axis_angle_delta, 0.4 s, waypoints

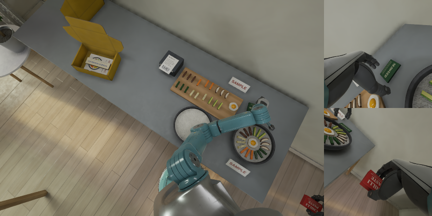R 466 -235 148, 5 2 -100, 93 37 5, 46, tips 15 14 124, 21 74 125, 4 75 125. L 586 244 85, 1 0 -100, -94 -35 -1, 73, tips 15 -3 124, 21 -91 125, 4 -91 125. Base. Camera 42 295 1066, 11 25 -96, 84 -55 -5

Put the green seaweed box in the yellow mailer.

right position: 0.0 0.0 0.0; gripper: 3.1; thumb: 0.0 0.7 -0.1; index: 0.0 -0.5 -0.1; middle: 0.0 -0.3 -0.1
left position: 4.5 0.3 -2.3; rotation: -0.01 0.05 1.00 15.8; gripper: 7.3; thumb: 0.0 0.0 0.0; index: 0.0 0.0 0.0; middle: 0.0 0.0 0.0
base: 0.0 0.0 0.0
